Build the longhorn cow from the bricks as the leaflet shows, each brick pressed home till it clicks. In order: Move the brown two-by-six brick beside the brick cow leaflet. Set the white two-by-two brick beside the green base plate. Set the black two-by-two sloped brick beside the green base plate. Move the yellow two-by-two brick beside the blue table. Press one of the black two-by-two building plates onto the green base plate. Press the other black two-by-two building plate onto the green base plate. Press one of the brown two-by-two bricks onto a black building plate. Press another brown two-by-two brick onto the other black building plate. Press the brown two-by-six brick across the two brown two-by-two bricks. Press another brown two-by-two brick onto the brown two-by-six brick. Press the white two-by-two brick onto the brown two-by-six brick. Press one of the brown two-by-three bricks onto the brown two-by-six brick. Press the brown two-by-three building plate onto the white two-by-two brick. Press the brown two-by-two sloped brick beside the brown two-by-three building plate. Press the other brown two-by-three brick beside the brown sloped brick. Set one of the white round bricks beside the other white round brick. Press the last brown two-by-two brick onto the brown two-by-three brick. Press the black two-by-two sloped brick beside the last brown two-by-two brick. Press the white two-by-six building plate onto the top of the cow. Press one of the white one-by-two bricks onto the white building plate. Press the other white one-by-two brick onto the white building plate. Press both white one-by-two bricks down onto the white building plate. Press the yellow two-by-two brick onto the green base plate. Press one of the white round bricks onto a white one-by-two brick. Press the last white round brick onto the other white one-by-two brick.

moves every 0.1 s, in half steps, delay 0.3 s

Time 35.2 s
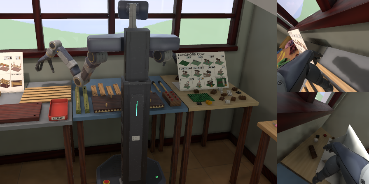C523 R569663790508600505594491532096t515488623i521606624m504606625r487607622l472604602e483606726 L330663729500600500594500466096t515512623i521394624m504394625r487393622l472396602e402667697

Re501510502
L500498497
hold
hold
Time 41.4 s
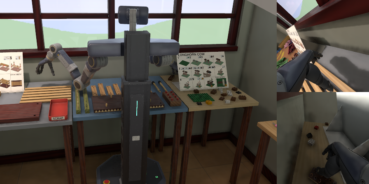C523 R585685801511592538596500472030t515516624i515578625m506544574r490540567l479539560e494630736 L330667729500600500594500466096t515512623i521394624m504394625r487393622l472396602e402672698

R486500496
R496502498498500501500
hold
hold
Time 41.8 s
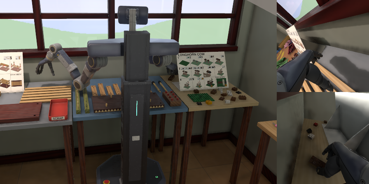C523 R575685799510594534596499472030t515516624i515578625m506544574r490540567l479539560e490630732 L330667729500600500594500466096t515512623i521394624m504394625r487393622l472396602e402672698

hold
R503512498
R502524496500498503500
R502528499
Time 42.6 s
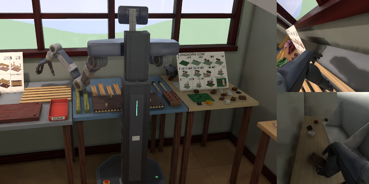C523 R575691799509594533596500473030t515516624i515578625m506544574r490540567l479539560e491633732 L330667729500600500594500466096t515512623i521394624m504394625r487393622l472396602e402672698

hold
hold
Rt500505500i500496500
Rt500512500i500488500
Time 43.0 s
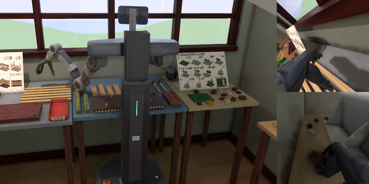C523 R575693799509594533596500472030t515516624i515578625m506544574r490540567l479539560e491635732 L330667729500600500594500466096t515512623i521394624m504394625r487393622l472396602e402672698

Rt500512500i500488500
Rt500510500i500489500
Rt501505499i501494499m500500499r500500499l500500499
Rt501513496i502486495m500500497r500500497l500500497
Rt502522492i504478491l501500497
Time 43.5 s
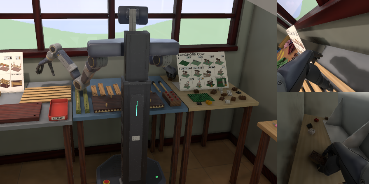C523 R575693799509594533596500472016t515525625i515569626m506544574r490540567l479539560e491635732 L330667729500600500594500466096t515512623i521394624m504394625r487393622l472396602e402672698

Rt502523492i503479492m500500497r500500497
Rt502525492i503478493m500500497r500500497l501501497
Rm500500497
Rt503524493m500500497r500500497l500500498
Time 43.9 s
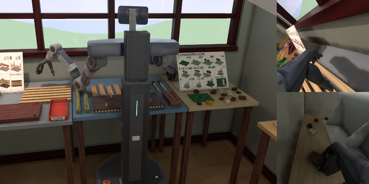C523 R575693799509594533596500472014t515526624i515567625m506544571r490540563l479539557e491635732 L330667729500600500594500466096t515512623i521394624m504394625r487393622l472396602e402672698

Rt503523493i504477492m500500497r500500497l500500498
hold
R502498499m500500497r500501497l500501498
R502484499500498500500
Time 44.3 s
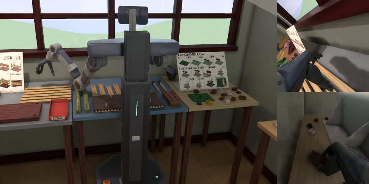C523 R575693799509594533596500472014t515527624i515567625m507544567r491540560l479540554e491635732 L330667729500600500594500466096t515512623i521394624m504394625r487393622l472396602e402672698

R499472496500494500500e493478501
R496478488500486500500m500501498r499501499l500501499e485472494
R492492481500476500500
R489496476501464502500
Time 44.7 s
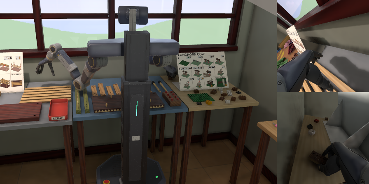C523 R575690798508594533597500475014t515526624i515567625m507544564r491541557l479541552e490632732 L330667729500600500594500466096t515512623i521394624m504394625r487393622l472396602e402672698

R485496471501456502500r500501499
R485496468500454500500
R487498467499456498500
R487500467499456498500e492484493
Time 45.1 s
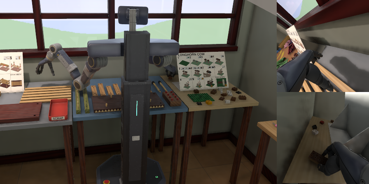C523 R571689794499594534600501500015t515526624i515567625m507545563r490542557l478542551e485624728 L330667729500600500594500466096t515512623i521394624m504394625r487393622l472396602e402672698

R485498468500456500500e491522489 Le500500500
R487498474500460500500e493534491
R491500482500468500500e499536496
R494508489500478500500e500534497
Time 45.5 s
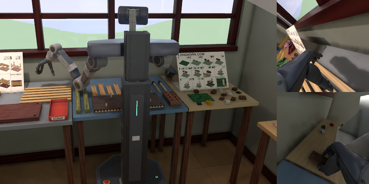C523 R568688787488594532595501533015t515526624i515567625m507545563r490542556l478542551e483619727 L330667729500600500594500466096t515512623i521394624m504394625r487393622l472396602e402672698

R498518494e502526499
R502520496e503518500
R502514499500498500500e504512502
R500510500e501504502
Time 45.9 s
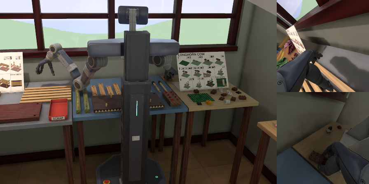C523 R566690784483594530588500548015t515526624i515567625m507545563r490542556l478542551e483626726 L330667729500600500594500466096t515512623i521394624m504394625r487393622l472396602e402672698

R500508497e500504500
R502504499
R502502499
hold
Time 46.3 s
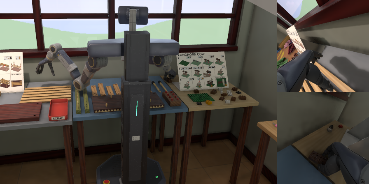C523 R566693784483594529587500549015t515526624i515567625m507545563r490542556l478542551e483628726 L330667729500600500594500466096t515512623i521394624m504394625r487393622l472396602e402672698

hold
Rt502517495i502483495
Rt501505499i501495499
Rt500499500i500501500
Rt500498500i500502500
Rt500497500i500503500
Rt500495500i500504500m500500501r500500501
Rt500495500i500505500m500499505r500498503l500498504
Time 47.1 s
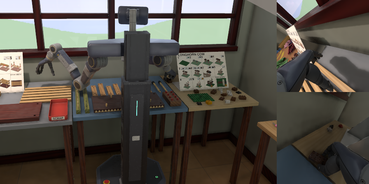C523 R566693784483594529587500549018t515524624i515569625m507545563r490542556l478542551e483628726 L330667729500600500594500466096t515512623i521394624m504394625r487393622l472396602e402672698

Ri500503500m500500506r500498506l500499503
Rm500500506r500499504l500499506
Rm500500506r500500503l501499504
R502494499m500499505r500500502l501499504
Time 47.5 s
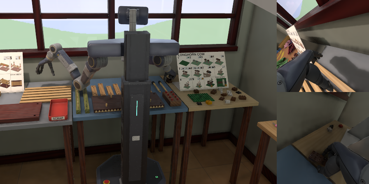C523 R566693784483594529587500549025t514519624i515574625m507544567r490540559l478540554e483628726 L330667729500600500594500466096t515512623i521394624m504394625r487393622l472396602e402672698

R500478497r500500502l500500502
R502466496499498498500i500501500r500500502
R506470495491494492500r500500502l500500501
R511480494482490486500t500499500r500500502
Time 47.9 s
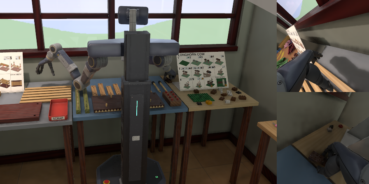C523 R566691784483594529587500549025t514519624i515574625m507543573r490540563l479539559e483627726 L330667729500600500594500466096t515512623i521394624m504394625r487393622l472396602e402672698

R513484500479490483500
R513488510481488482500t500498500i500501500
R513486526483488478500
R515486539483488475500t500498500i500502500e511506511
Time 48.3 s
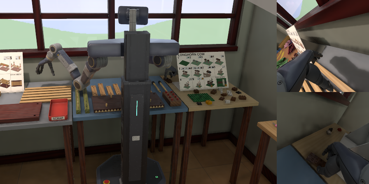C523 R568686783491598518584498554026t514518624i515575625m507543574r490540565l478539560e483623726 L330667729500600500594500466096t515512623i521394624m504394625r487393622l472396602e402672698

R527488553480486475500e525514526
R546490561480484475500e542522541
R567498556482484481500e561520554
R585504550486484488500t501500500e578510563
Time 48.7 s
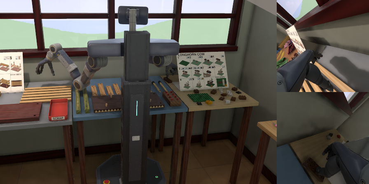C523 R572684791507600503577493563029t514516624i515577625m507543574r490540566l478539560e486625729 L330667729500600500594500466096t515512623i521394624m504394625r487393622l472396602e402672698

R591508548487484493500e586508560
R591508548487484493500e591508553
R593510546487484493500e598510547
R591508548487484493500e602510539
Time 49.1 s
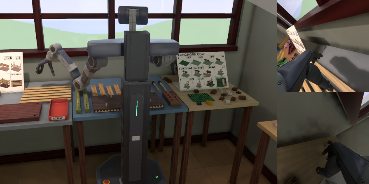C523 R590684803518598491568494573029t515516624i515577625m507543574r490540566l478539560e502628742 L330667729500600500594500466096t515512623i521394624m504394625r487393622l472396602e402672698

R581506541489486493500e594510528
R564506533492488493500e578510518
R544504524495492497500e559506510
R528502513496496498500
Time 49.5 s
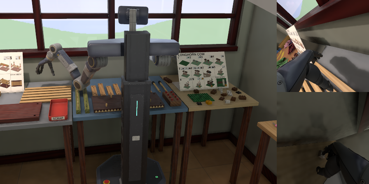C523 R609686813525595483559499581029t515516624i515577625m507543574r490540566l478539560e523629750 L330667729500600500594500466096t515512623i521394624m504394625r487393622l472396602e402672698

R515500506499498498500
hold
hold
hold
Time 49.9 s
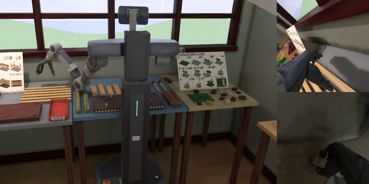C523 R617687817528594480555501583029t515516624i515577625m507543574r490540566l478539560e533630752 L330667729500600500594500466096t515512623i521394624m504394625r487393622l472396602e402672698

hold
R496512498
R494524499
R494528499
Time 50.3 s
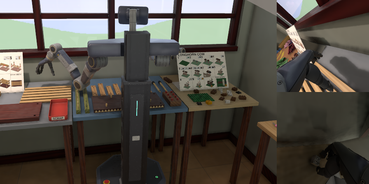C523 R617687817528594481555500583029t515516624i515577625m507543574r490540566l478539560e533630752 L330667729500600500594500466096t515512623i521394624m504394625r487393622l472396602e402672698

R499524498
R500514497
hold
hold
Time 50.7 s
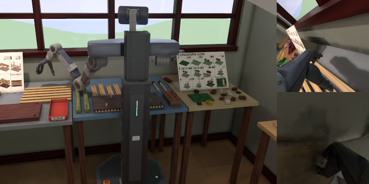C523 R616692818528594481556500583029t515516624i515577625m507543574r490540566l478539560e533634751 L330667729500600500594500466096t515512623i521394624m504394625r487393622l472396602e402672698

R499498498500498500500t500504500i500496500
Rt500512500i500488500
Ri500488500
Rt500510500i501490500
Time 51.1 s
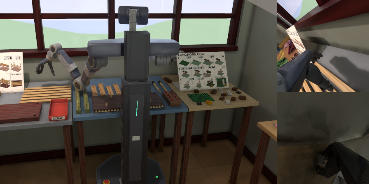C523 R616693817529594481555500584028t515517624i515577625m507543574r490540566l478539560e533634751 L330667729500600500594500466096t515512623i521394624m504394625r487393622l472396602e402672698

Rt500503499i501495499
Rt501512497i502486496m500500497r500500498l501500497
Rt502521493i504478492r500500497
Rt502522493m500500497
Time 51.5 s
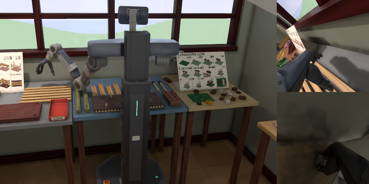C523 R616693818529594481555500584016t515525625i515568626m507543574r490540566l478539560e533634751 L330667729500600500594500466096t515512623i521394624m504394625r487393622l472396602e402672698

Rt502524492i503477492m500500497r500500497l501500497
Rt502524493m500500497r500500497
Rm500500497
Rm500500497r500500497l500500498
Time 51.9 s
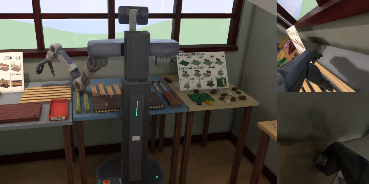C523 R616693818529594481555500584014t515526624i516567625m507543570r490540562l479539556e533634751 L330667729500600500594500466096t515512623i521394624m504394625r487393622l472396602e402672698

hold
R500496497m500500497r500501497l500500498
R498482497
R492470493
R475468484500502500500m500501499r499501499l500501499e466480499
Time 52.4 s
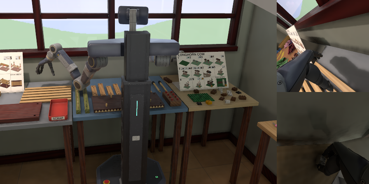C523 R616693817529594481555500584014t515526624i515567625m507543566r491540559l479539553e533634751 L330667729500600500594500466096t515512623i521394624m504394625r487393622l472396602e402672698

R452472474
R433472464500504500500
R420468456500506500500m500501499r500501499l500501499e406486472
R412464453500506500500
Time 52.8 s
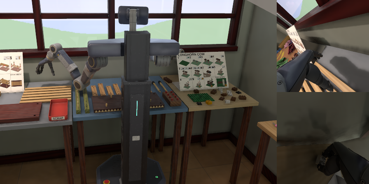C523 R611687815528594481556500583014t515526624i515567625m507544564r490541557l479540552e524630751 L330667729500600500594500466096t515512623i521394624m504394625r487393622l472396602e402672698

R410464451500504500500
R410464451500504500500
R410464451498506501500e418488445
R412466450498506501500e426488442
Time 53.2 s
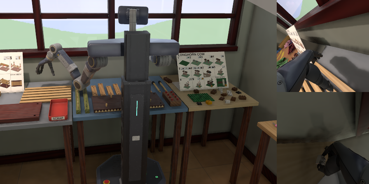C523 R593680806528594481558499581015t515526624i515567625m507545563r490542556l478541551e503628743 L330667729500600500594500466096t515512623i521394624m504394625r487393622l472396602e402672698

R412466447498506501500e433494438
R420466438500506500500e434494430
R433468425500506500500
R455474411498506501500
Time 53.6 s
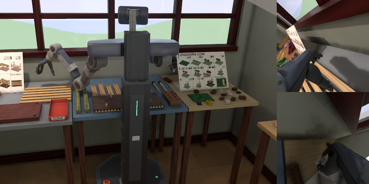C523 R573673795527594480561499579015t515526624i515567625m507545563r490542556l478541551e486626729 L330667729500600500594500466096t515512623i521394624m504394625r487393622l472396602e402672698

R475478400498506501500e461496431
R494486395498506501500e468494436
R508490391498506501500e473490443
R516494391497506500500e479492448
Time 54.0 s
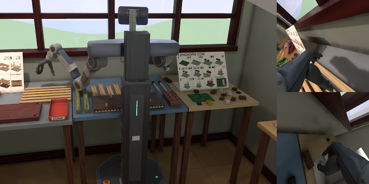C523 R560667778526594479564499576015t515526624i515567625m507545563r490542556l478541551e474625712 L330667729500600500594500466096t515512623i521394624m504394625r487393622l472396602e402672698

R517494392499506498500e485494448
R526500398500506500500e487494462
R540512402500506500500e499494486
R558530418498506501500e508498529
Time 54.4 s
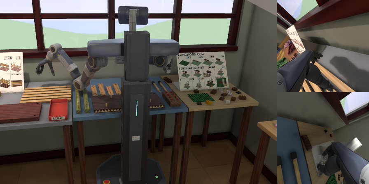C523 R561665754525594477568500574015t515526624i515567625m507545563r490542556l478541551e469623699 L330667729500600500594500466096t515512623i521394624m504394625r487393622l472396602e402672698

R573542437497506500500e527504576
R584552454499506498500e543524603
R586554467500506500500e563554616
R587554472500504500500e581572609
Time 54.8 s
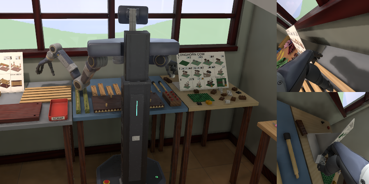C523 R571669734524594476571500571015t515526624i515567625m507545563r490542556l478541551e470622705 L330667729500600500594500466096t515512623i521394624m504394625r487393622l472396602e402672698

R583554475502504499500
R566546481
R549538484500502500500
R528532490
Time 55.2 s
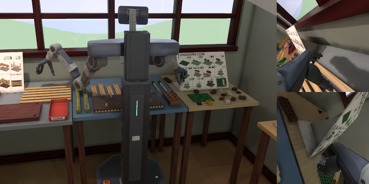C523 R590681727523594474574500567015t515526624i515567625m507545563r490542556l478541551e487636728 L330667729500600500594500466096t515512623i521394624m504394625r487393622l472396602e402672698

R510528497
R502520499
R500512500
R502508499
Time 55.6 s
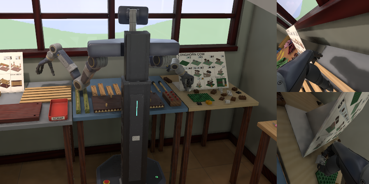C523 R598690724522594474575500566015t515526624i515567625m507545563r490542556l478541551e495645731 L330667729500600500594500466096t515512623i521394624m504394625r487393622l472396602e402672698

R500506497
hold
R502502499
hold
